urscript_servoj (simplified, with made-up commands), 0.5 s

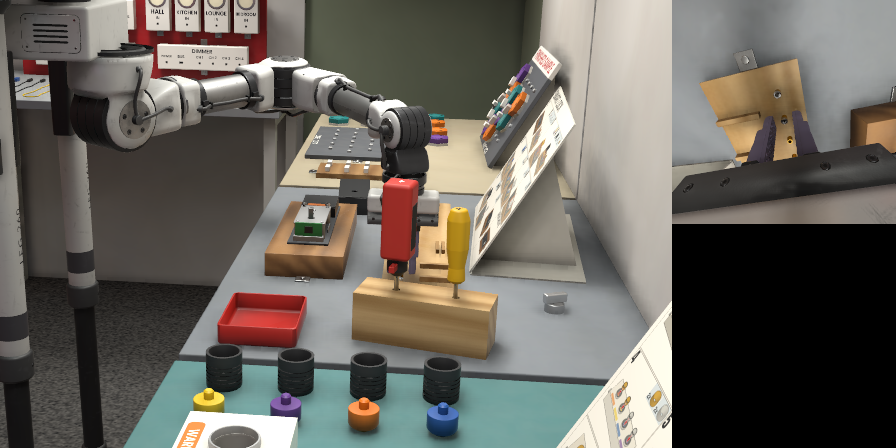R joints -55 94 93 112 -92 -86 33, 705 -6 897, 1 0 -100, -100 0 -1, 23. Torso joints 642. Base. Camera 719 -1506 1405, -8 96 -28, 100 9 2
servoj([-0.9568, 1.6320, 1.6165, 1.9477, -1.5997, -1.5041, 0.5812])
rq_move(201)
set_torso([0.642])
set_base([0.000, 0.000, 0.0000])

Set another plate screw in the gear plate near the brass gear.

servoj([-0.9584, 1.6301, 1.6186, 1.9476, -1.5969, -1.5029, 0.5829])
rq_move(208)
